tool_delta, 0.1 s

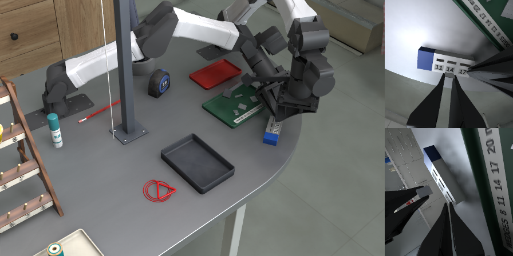R 264 837 1000, 53 49 -69, -21 87 45, 4. L 261 812 958, 7 100 -1, 29 -1 96, 14. Camera 866, 3 67 74, 100 -4 0

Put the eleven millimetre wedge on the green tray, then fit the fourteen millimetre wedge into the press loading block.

R500500500500500500501 L504502502501515500499
